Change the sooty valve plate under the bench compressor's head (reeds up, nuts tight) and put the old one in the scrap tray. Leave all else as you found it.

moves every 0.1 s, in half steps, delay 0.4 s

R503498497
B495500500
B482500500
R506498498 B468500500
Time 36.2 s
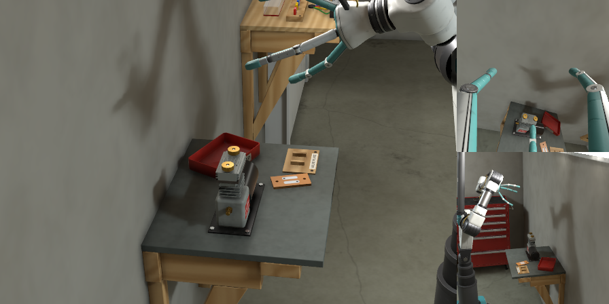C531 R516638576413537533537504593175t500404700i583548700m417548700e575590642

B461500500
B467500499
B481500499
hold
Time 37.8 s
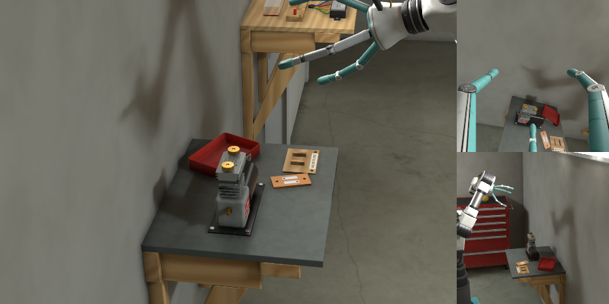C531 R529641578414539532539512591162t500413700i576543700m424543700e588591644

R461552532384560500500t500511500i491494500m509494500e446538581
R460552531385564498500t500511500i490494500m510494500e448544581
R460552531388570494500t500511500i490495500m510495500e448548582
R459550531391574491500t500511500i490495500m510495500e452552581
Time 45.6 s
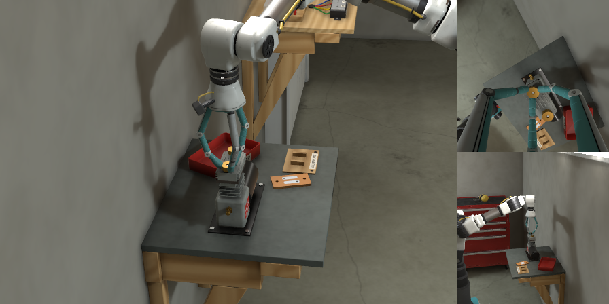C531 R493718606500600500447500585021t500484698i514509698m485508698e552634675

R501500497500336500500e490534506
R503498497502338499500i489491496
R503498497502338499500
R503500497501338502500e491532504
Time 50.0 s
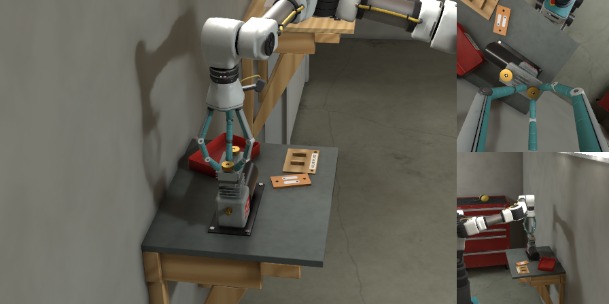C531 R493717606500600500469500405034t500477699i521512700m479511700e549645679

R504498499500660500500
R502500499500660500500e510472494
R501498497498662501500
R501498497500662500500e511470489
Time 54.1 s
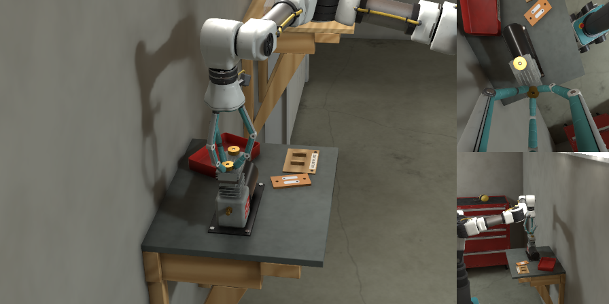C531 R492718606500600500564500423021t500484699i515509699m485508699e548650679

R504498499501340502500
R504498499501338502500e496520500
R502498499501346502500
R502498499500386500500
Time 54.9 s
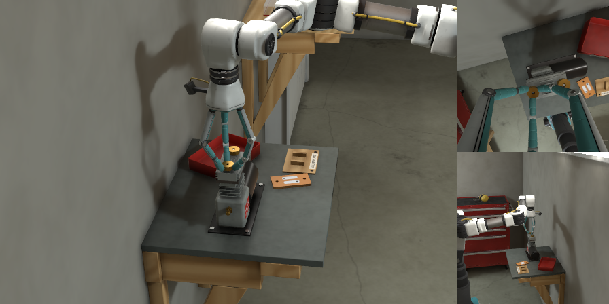C531 R493717605500600500570500571021t500484699i515509699m486508699e547655680

hold
R502496499500512500500t500507498i490494497m511497497e502492499
R502496499500528500500t500502499i497498499m504499499
R502496499500566500500t500499500i501500500m499500500
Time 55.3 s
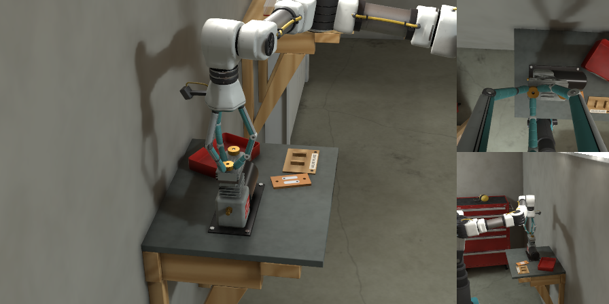C531 R493717605500600500560500580021t500484699i515509699m486508699e547656680

R502496499500604500500t500499500i501501500m499500500
R502496499500636500500t500499500i501501500m498501500e501488497
R502496499500652500500t500498500i502502500m498501500
R503496497500658500500t500497500i503502500m497502500
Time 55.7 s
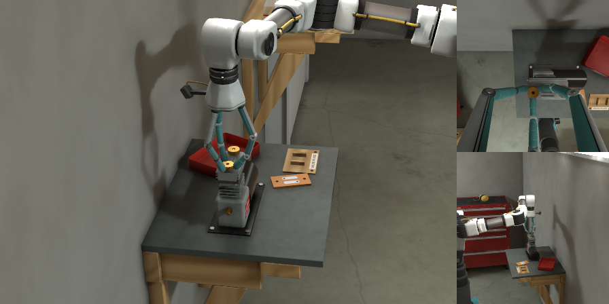C531 R493717605500600500570500572023t500482699i516509700m485509699e547655680

R503498497500660500500m498501500e503482497
R503500497500660500500m498501500
R503498497500660500500t500499500
R504498499500660500500t500499500e502480495
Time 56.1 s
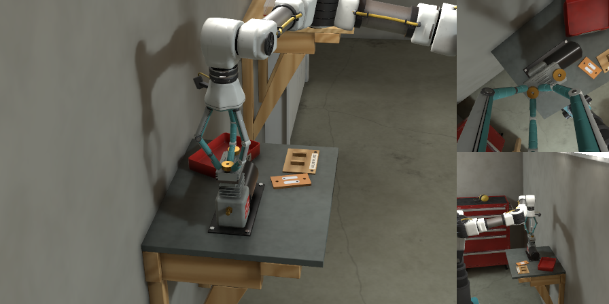C531 R493717606500600500600500505029t500479699i519510700m482511699e548653680

R502498499499660498500t500499500m499500500
R501496497499660498500
R501496497499660498500e505480496
R503496497500662500500
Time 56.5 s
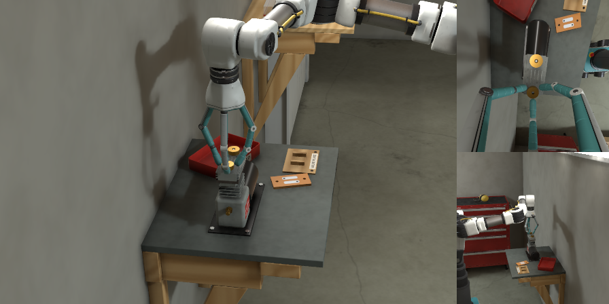C531 R493717606499600500569500428033t500478699i520511700m480512699e548650680

R504498499500662500500
R503498497500662500500e504480494
R502498499500660500500
R501498497500660500500e507474491
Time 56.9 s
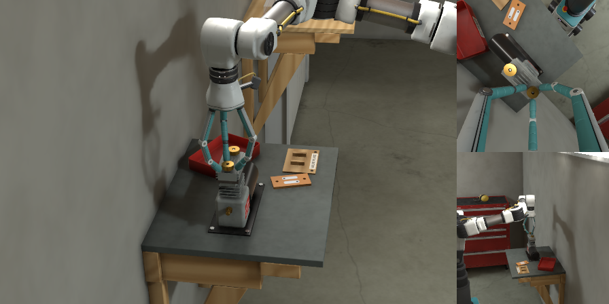C531 R493717606500600500491500400033t500477699i520511700m480512700e549646679

R503498497500660500500
R501498497500660500500e509470490
R502498499500660500500
R502496499500660500500
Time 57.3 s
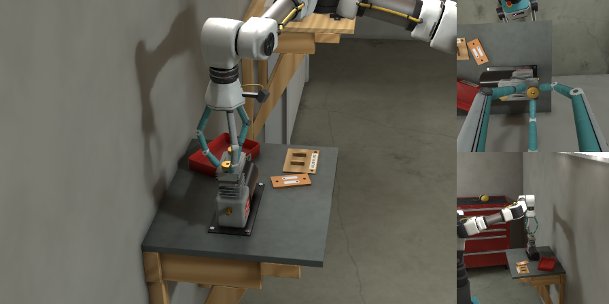C531 R493717606500600500419500442033t500477699i520511700m480512700e550643678

R504498499500662500500e508472486
R502498499500662500500
R501496497500662500500e511468485
R503496497498660501500
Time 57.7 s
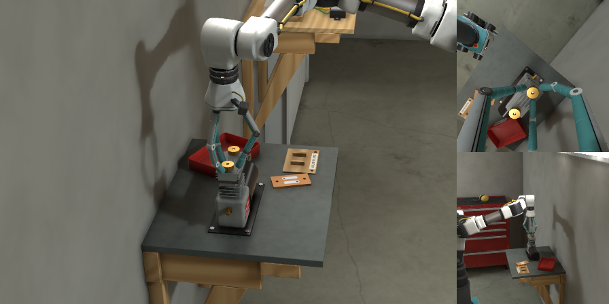C531 R493717606500600500403500523033t500477699i520511700m480512700e551638677

R503498497500652500500e514464482
R504498499500612500500
R502498499500566500500
hold
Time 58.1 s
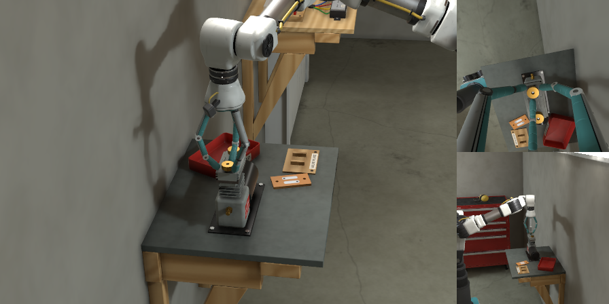C531 R493717606500600500454500589033t500477699i520511700m480512700e553633675

hold
hold
hold
R503498497500498500500t500502500i497499500m503499500
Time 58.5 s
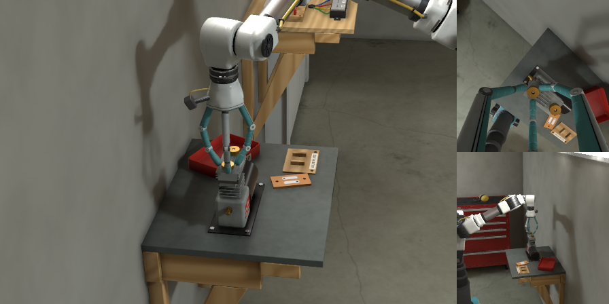C531 R493717606500600500501500600033t500477699i520511700m480512700e554629673

R501498497500494500500t500504500i495498500m504498500
R501500497500490500500t500504500i495497500m504498500
R501500497501480502500t500501500i499499500m501500500
R503500497501442502500t500504499i494496498m506497498
R503500497501400502500t500508497i489493496m511494496
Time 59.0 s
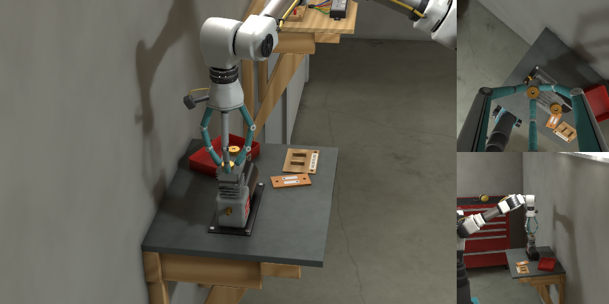C531 R493717606500600500502500600030t500478699i518511700m481511699e554629673

R504498499500364500500t500508498i488493496m512493496e487536516
R501498497500348500500t500507498i489492495m512494496
R501498497500342500500
R503498497500340500500i489491496e489536511
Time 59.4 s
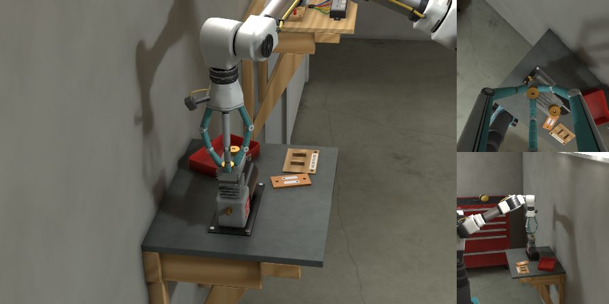C531 R493717606500600500485500599023t500483699i515510699m484509699e553631674

R504498499500340500500i490491496m513495496
R503498497501338502500t500508498i489491496m514495496
R503498497501338502500e490530506
R503498497501338502500i488490495m514495495
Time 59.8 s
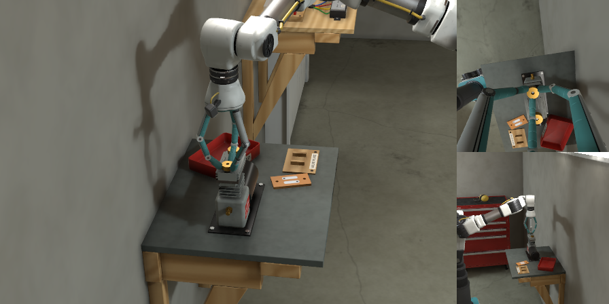C531 R493718606500600500419500559021t500483698i513510699m484508699e551637677

R504498499502340499500i489490495m515495495
R503498497502340499500e493530505
R502498499502340499500
R503498497500338500500e495524504
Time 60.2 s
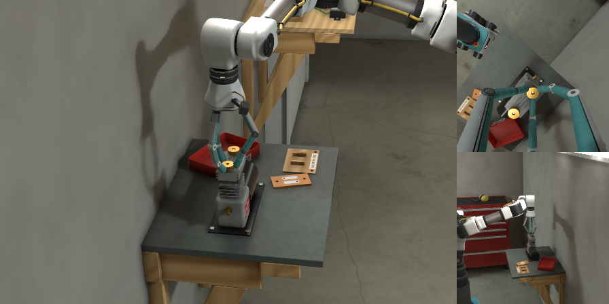C531 R493717606500600500403500477021t500483699i514509699m484508699e550641678

R504498499500338500500
R504498499500338500500
R504498499500338500500e494524502
R504498499501338502500
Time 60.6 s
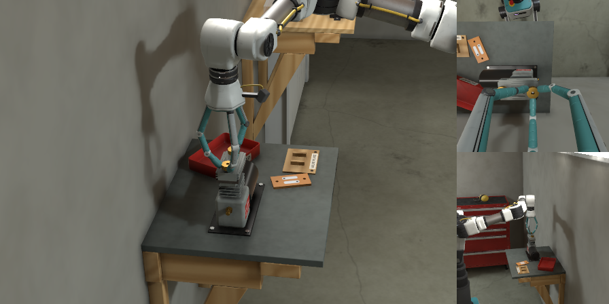C531 R493717606500600500453500412021t500483699i514509699m485509699e549646679

R504498499501340502500
R502498499501340502500e496518501
R502498499500340500500
R502498499500338500500
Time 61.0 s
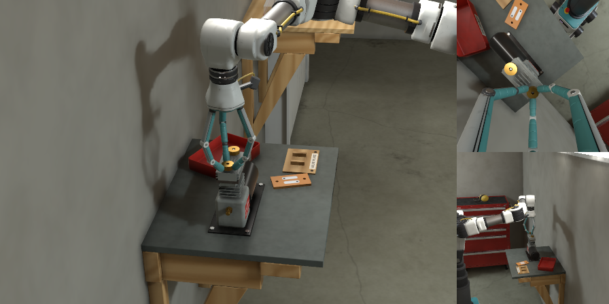C531 R493717606500600500537500407021t500483699i514509699m485509699e548649679

R502498499500338500500e495520498
R502498499500338500500
R502498499501340502500e497512499
R501498497501346502500
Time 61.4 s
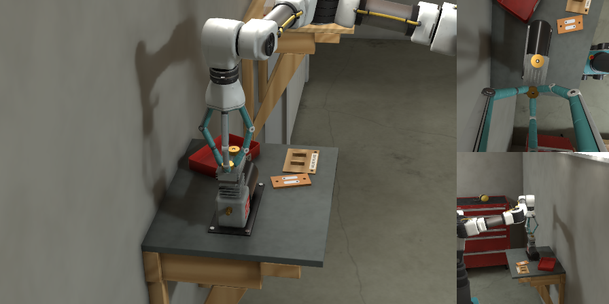C531 R493717606500600500594500467021t500483699i514509699m485509699e548652680

R501498497501386502500
hold
R501498497500472500500
hold
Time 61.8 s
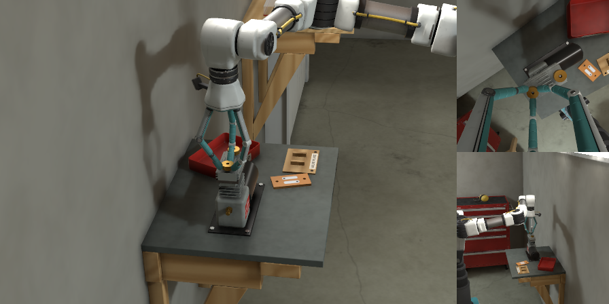C531 R493717606500600500587500550021t500483699i514509699m485509699e547654680

hold
hold
R501498497500510500500t500507498i491493497m510495497
R501496497500528500500t500502499i497498499m503498499
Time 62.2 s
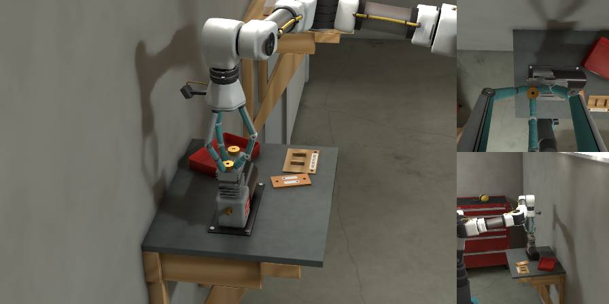C531 R493717606500600500561500579021t500483699i514509699m485509699e547655680

R501496497500566500500t500499500i501500500m499500500e502490499
R502496499500604500500t500498500i501501500m499501500
R502498499500636500500t500498500i501501500m498501500
R504498499500652500500t500498500i501502500m498501500e502486499
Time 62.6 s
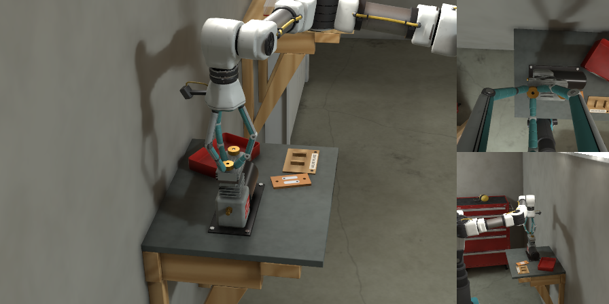C531 R493717606500600500562500578022t500483699i514509699m485509699e547655680

R503498497500658500500t500498500i502501500m498501500
R503498497500660500500t500498500i502501500
R503498497500660500500t500498500i502501500m498501500e504484499
R504498499500660500500t500498501i502501500
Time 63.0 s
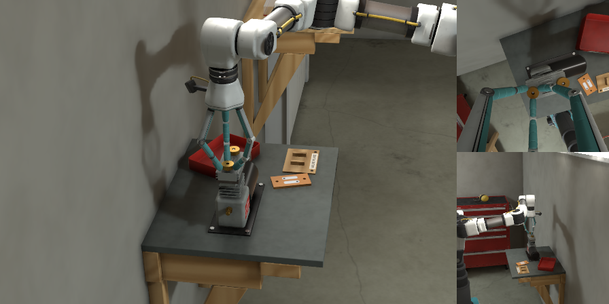C531 R492717606500600500593500535026t500481699i517510699m483510699e547654680

R502496499500660500500
R504498499499660498500e503482497
R501498497499660498500
R501498497500660500500
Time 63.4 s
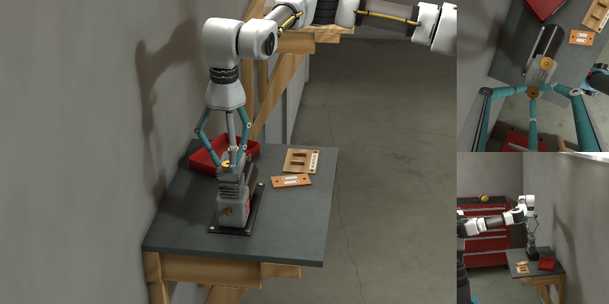C531 R493717605500600500588500453032t500478699i519511699m481511699e548651680

R503496497500660500500e504478494
R504496499500660500500
R504498499500662500500
R502498499500662500500e504476494
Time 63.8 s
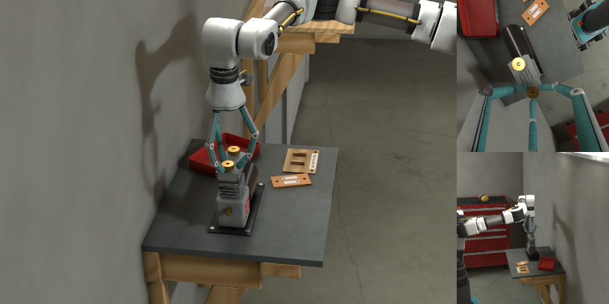C531 R493717606500600500523500403034t500477700i520512699m480512699e548648679

R501498497500662500500
R501498497500660500500e507474491
R503498497500660500500
R502498499500660500500e509470490
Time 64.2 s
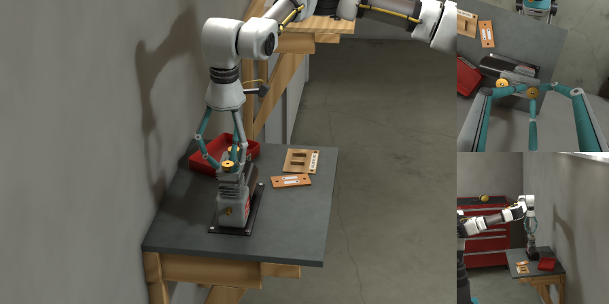C531 R493717606500600500441500419034t500477700i520512699m480512699e549644679

R501496497498660501500
R502496499500660500500
R502498499500660500500e510470487
R502498499500662500500
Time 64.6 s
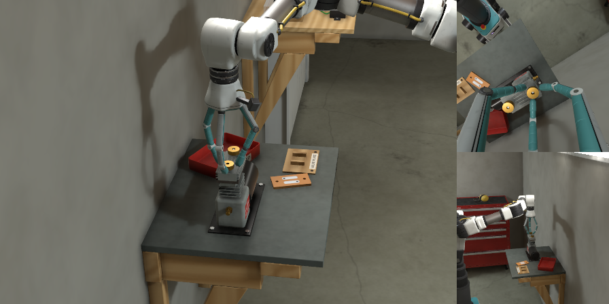C531 R493717605500600500400500492034t500477700i520512699m480512699e550640677

R501498497500662500500
R503496497500654500500e511470483
R503498497500612500500
R502498499501566502500
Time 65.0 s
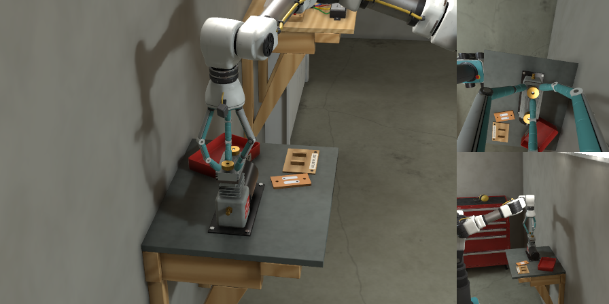C531 R493717606500600500428500570034t500477700i520512699m480512699e552635675

hold
hold
R504498499500502500500
hold
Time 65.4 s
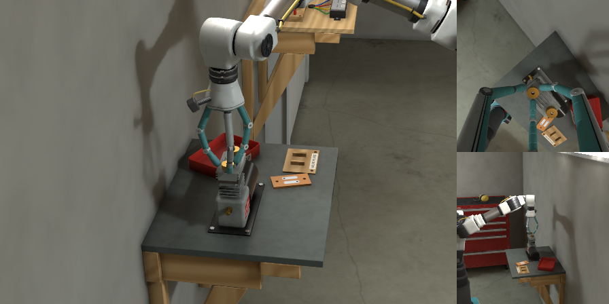C531 R493717606500600500495500600034t500477700i520512699m480512699e554630673

Rt500503500i498498500m502499500
R501498497500496500500t500505500i496497500m504498500
R501498497500494500500t500505500i496498500
R501498497500490500500t500504500i496498500m503498500
R504498499500480500500t500504499i495498499m504497499
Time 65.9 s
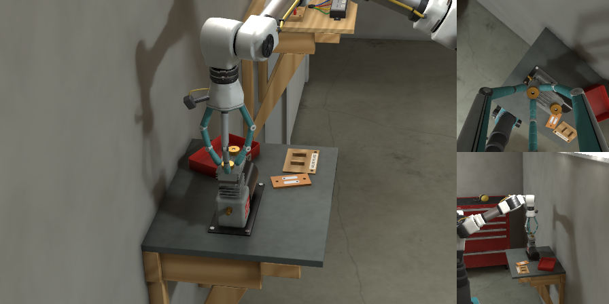C531 R493717606500600500503500600034t500477700i520512699m480512699e554630674

R504498499500442500500t500508497i490494497m509494497
R504498499500400500500t500506497i492495497m508496497e491524510
R502498499500364500500t500506498i492494497m509497498
R502498499500348500500t500506498i491494496m509497497
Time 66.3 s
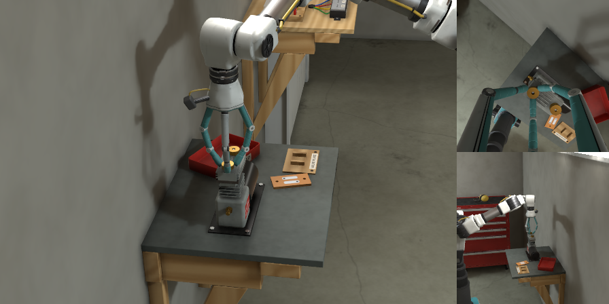C531 R493717605500600500499500600024t500482700i516509700m484510699e554630674

R502498499501342502500t500507498e485538510
R501498497501340502500i491493496m510497497
R501496497501340502500e491532510
R501498497500338500500t500508498
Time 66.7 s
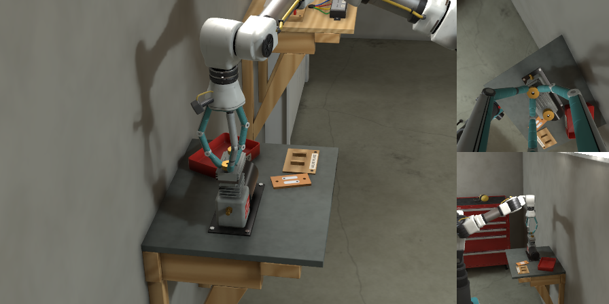C531 R493717606500600500451500587022t500483699i515509699m485508699e552634676

R501498497500338500500i490493497m511496497e490532506
R503498497500338500500
R503498497500340500500t500509497i489493496m512496496e493526503
R503498497500340500500i488492495m513496496
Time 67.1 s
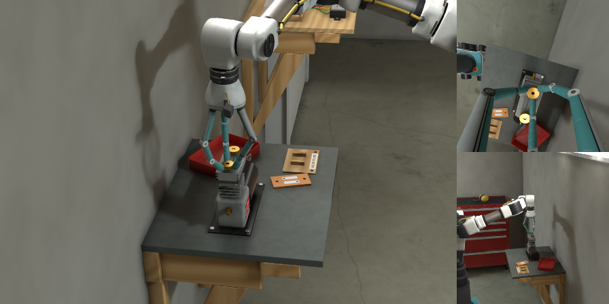C531 R493717606500600500402500520021t500483699i515509699m485508699e551640678

R503498497500340500500t500510497
R503498497500338500500i488491495e492530501
R503498497501338502500
R503498497501338502500m514496495e496518501
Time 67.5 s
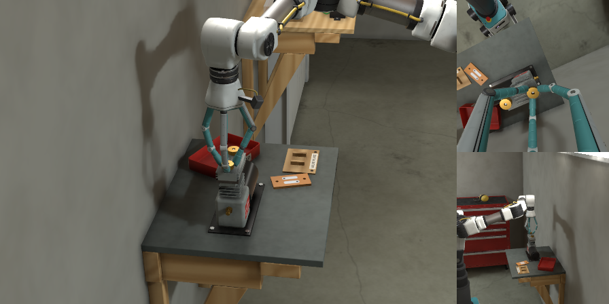C531 R493717606500600500421500439021t500484699i515509699m485508699e549644679

R503498497501338502500
R503496497502338499500
R503498497502340499500e495524498
R503498497500340500500
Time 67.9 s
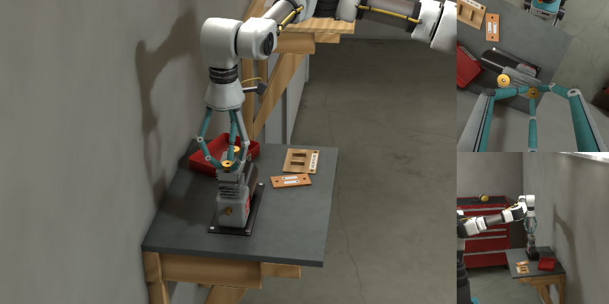C531 R493717606500600500494500400021t500484699i514508699m485508699e548648679

R504496499500340500500e496520501
R504496499501338502500
R504498499501338502500e499514503
R504498499501338502500
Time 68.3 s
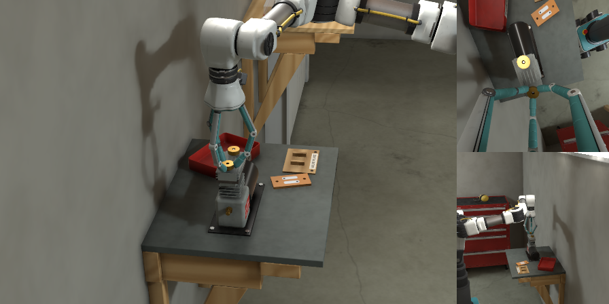C531 R492717606500600500572500431021t500484699i515508699m485508698e548651679

R504498499500338500500
R504498499500346500500e498514501
R502498499500386500500
hold
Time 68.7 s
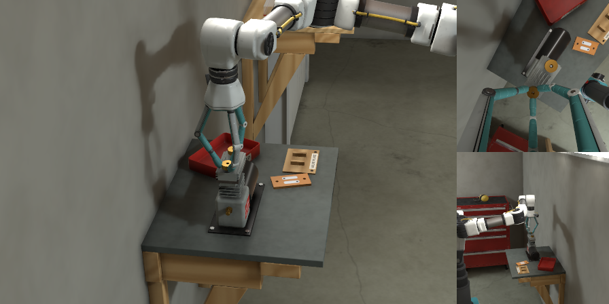C531 R493717605500600500600500509021t500484699i515508699m486509698e547653679

hold
hold
hold
hold
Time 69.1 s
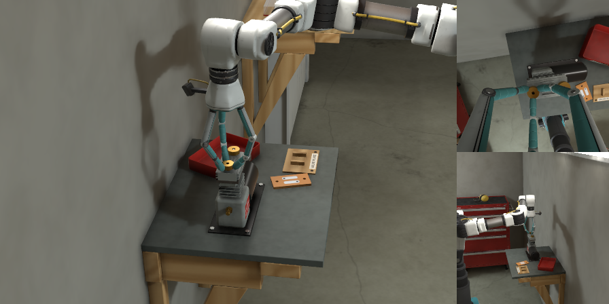C531 R493717605500600500566500575021t500484699i515508699m486509698e547655679

R502498499500510500500t500507498i490494496m509496497
R502498499500526500500t500502499i496498499m503499499
R502498499500566500500t500499500i501500500m499500500
R502498499500604500500t500499500i501501500m499500500
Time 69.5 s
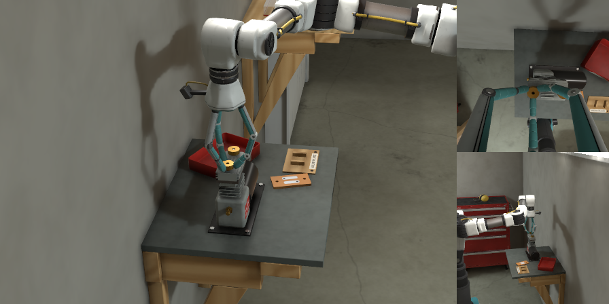C531 R493717605500600500561500579021t500484699i515508699m486509698e547655679

R502498499500636500500t500499500i501501500m499501500e502488499
R502498499500650500500t500498500i502502500m498501500
R503496497500658500500t500497500m498501500
R503496497500660500500t500498500i502501500e500486496
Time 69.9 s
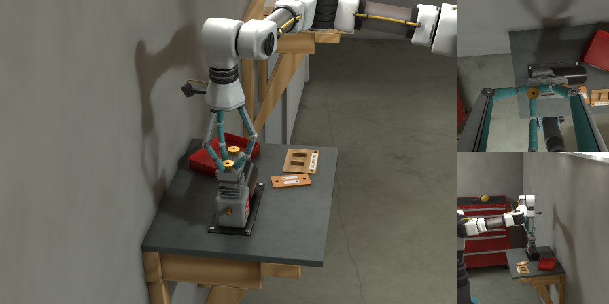C531 R493717605500600500580500561024t500481699i517508699m484510699e547655680

R503498497500660500500t500499500i501501500
R503498497500660500500t500499500i501501500m498501500e502480495
R503496497500660500500i501501500
R504496499500660500500t500499500e505476496
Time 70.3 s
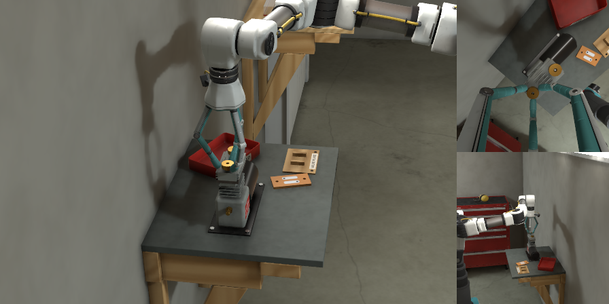C531 R493717606500600500599500484030t500479699i519510699m482511699e548653680

R504498499500662500500
R501500497500662500500m499500500
R501498497499662498500e504480494
R501496497499660498500t500499500
